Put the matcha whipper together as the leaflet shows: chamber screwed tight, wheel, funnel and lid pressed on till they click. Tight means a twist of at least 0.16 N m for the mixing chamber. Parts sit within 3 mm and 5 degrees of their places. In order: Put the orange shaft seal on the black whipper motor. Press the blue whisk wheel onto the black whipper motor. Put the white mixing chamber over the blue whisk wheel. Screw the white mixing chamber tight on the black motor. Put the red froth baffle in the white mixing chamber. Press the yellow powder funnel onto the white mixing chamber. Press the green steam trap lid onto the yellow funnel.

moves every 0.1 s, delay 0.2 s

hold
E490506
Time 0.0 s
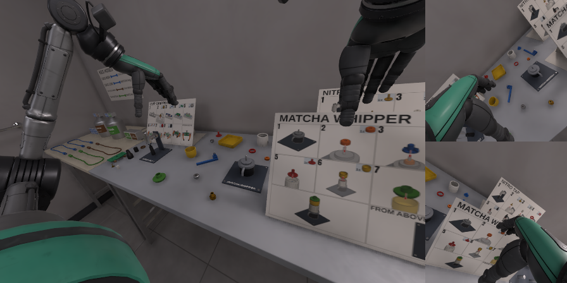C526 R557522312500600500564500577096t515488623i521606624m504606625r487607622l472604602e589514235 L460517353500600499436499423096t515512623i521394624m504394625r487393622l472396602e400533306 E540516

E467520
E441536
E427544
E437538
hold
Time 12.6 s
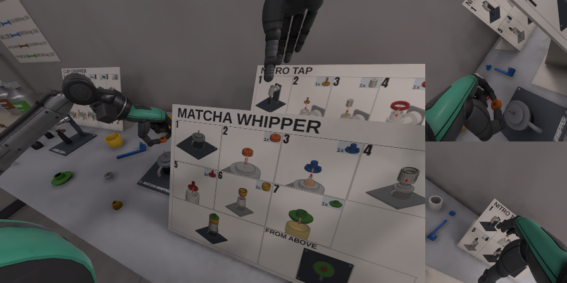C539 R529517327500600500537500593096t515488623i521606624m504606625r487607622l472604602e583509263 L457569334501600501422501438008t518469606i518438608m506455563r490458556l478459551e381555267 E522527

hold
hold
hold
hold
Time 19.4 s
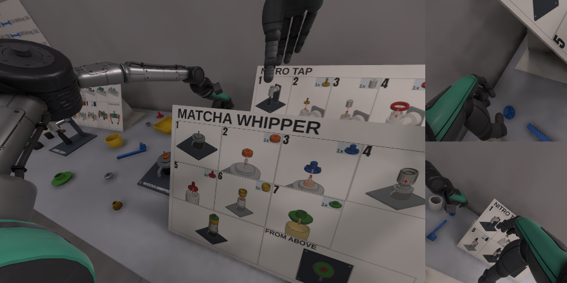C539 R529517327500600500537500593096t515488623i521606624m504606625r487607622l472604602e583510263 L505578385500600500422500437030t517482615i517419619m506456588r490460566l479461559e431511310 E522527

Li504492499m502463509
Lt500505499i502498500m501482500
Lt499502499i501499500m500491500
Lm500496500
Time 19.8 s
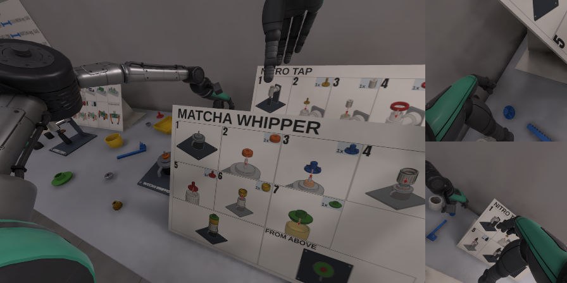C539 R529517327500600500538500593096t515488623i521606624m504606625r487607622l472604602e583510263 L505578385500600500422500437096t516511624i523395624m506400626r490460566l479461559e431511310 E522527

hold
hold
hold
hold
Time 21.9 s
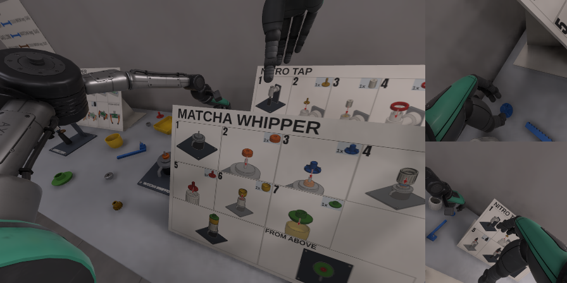C539 R529517327500600500538500593096t515488623i521606624m504606625r487607622l472604602e583510263 L504587386500600500422500437032t515475624i523428625m506428625r490460566l479461559e432515311 E522527

L500508500i500504500m500504500r500500501
Lt500497500i500505500m500505500
Lt500496498i500503499m500502499l501500499
Lt500489497i500506499m500506498r500500497l501500497
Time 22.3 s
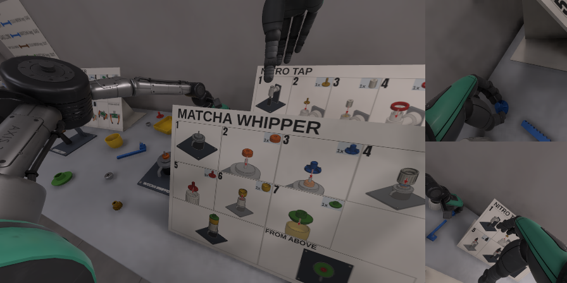C539 R529517327500600500538500593096t515488623i521606624m504606625r487607622l472604602e583510263 L504591386500600500422500437021t515471625i523435625m506435625r490460566l478461560e432517312 E522527

Lt499497500i500504500m500504500r499500500l501500500
Lr500500501l500500501
Lt500506501i500503500m500503501
Lt500505501i500505500m500504500
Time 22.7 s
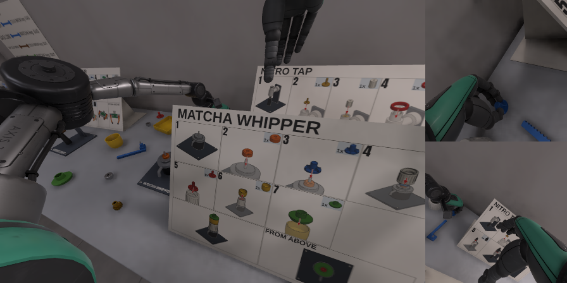C539 R529517327500600500538500593096t515488623i521606624m504606625r487607622l472604602e583510263 L504591386500600500422500437011t515466624i523440625m506440625r490460565l479461559e432517312 E522527

Lm500505500
Li500504500m500505500
Li500505500m500505500
Li500505500m500504500
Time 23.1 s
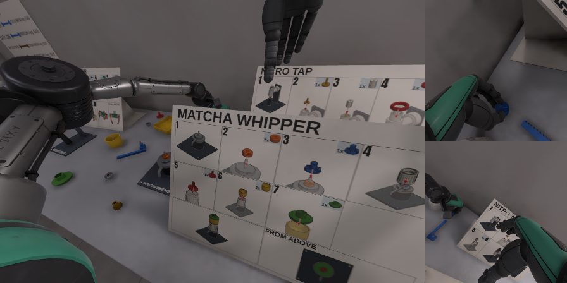C539 R529517327500600500538500593096t515488623i521606624m504606625r487607622l472604602e583510263 L504591386500600500422500437011t515470625i523445625m506445625r490460566l479461560e432517312 E522527

L499497499t501492498i500502499m500502499l500500499
L499487499t501483496i499504498m500504497r500500497l500500498
L498474498t502476492i498506496m499507495l501500497
L493461492i497509496m499509495r500500497
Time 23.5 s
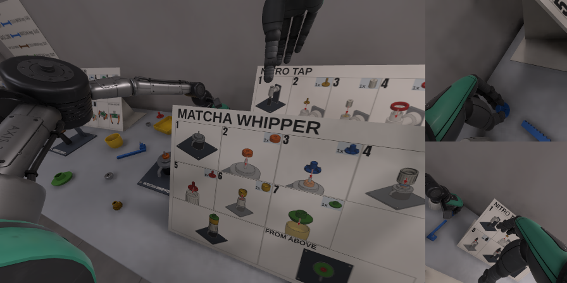C539 R529517327500600500538500593096t515488623i521606624m504606625r487607622l472604602e583510263 L504589386500600500422500437006t515468624i524447625m506447625r490460566l479461559e431516311 E522527

L486455483t502480493i497512495m499511494r500500497l501499497
L479455476r500500497
L474459470r500500497l500500498
L470465466m500510495r500500497l500500498e461483472
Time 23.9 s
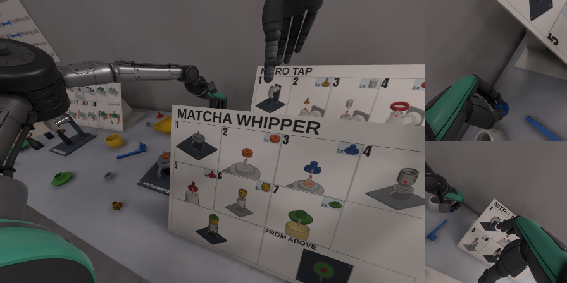C539 R529517327500600500537500593096t515488623i521606624m504606625r487607622l472604602e583510263 L499572380500600501422501437004t515466624i524447625m505448625r490460562l479460555e423508306 E522527

L468470464
L466477462t501480493r500499497l500499498
L464482460499500501500
L462490458
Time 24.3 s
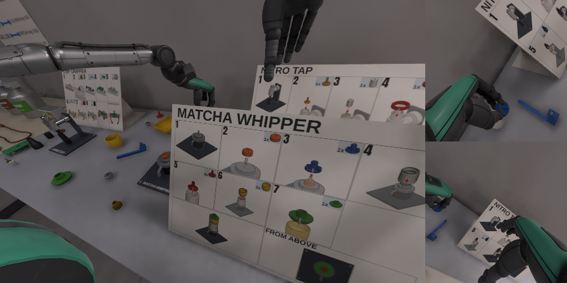C539 R529517327500600500537500593096t515488623i521606624m504606625r487607622l472604602e583509263 L486559366501600501422501437004t515466624i524447625m506448625r491460559l479460553e406503294 E522527

L462495457r499499499l500499499
L462498456
L462498456
L463502457499500501500r500499499l500499499
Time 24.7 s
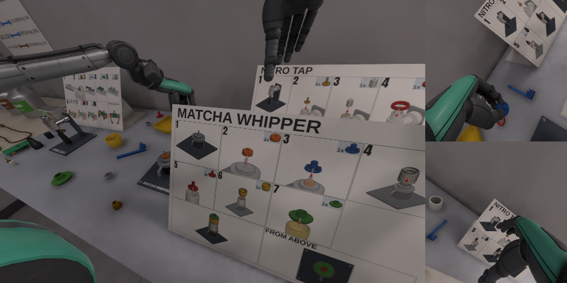C539 R529517327500600500537500593096t515488623i521606624m504606625r487607622l472604602e583509263 L472556349501600501422501437004t515466624i524447625m506447625r490459557l478459552e388516280 E522527

L466507459e490588478
L474518470
L484527482
L493521492
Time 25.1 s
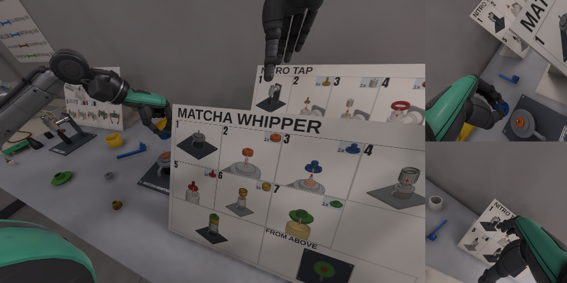C539 R529517327500600500537500593096t515488623i521606624m504606625r487607622l472604602e583509263 L459559333501600501422502437004t515466624i524447625m506447625r490458556l478458551e382550271 E522527

hold
hold
L500500499
hold
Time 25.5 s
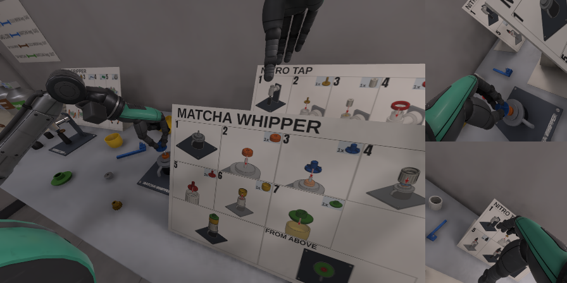C539 R529517327500600500537500593096t515488623i521606624m504606625r487607622l472604602e583509263 L457564331500600500422500438004t515466624i524447625m506447625r490458556l478458551e383556268 E522527

L501502501500500498500
L501504502500500497500
L501507502
L500509500500500499500
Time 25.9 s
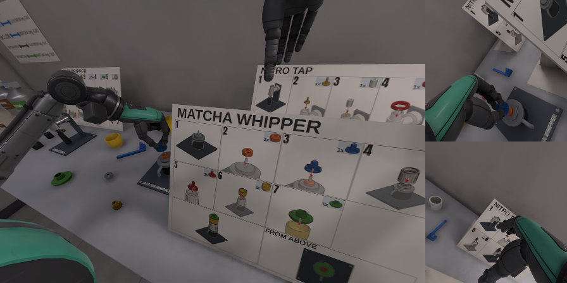C539 R529517327500600500537500593096t515488623i521606624m504606625r487607622l472604602e583509263 L457565332502600500422502438004t515466624i524447625m506447625r490458556l478458551e383558268 E522527

L500508500
L500506500
L500504500
L500504499
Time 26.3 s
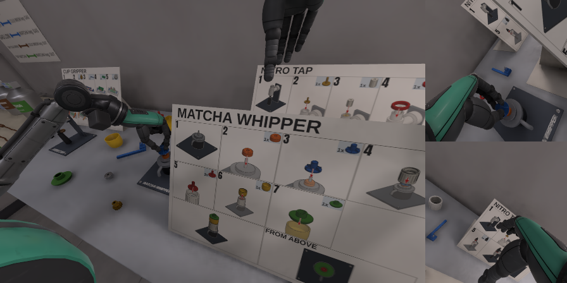C539 R529517327500600500537500593096t515488623i521606624m504606625r487607622l472604602e583509263 L457569332503600500422503438004t515466624i524447625m506447625r490458556l478458551e383560266 E522527

hold
hold
hold
L500505500
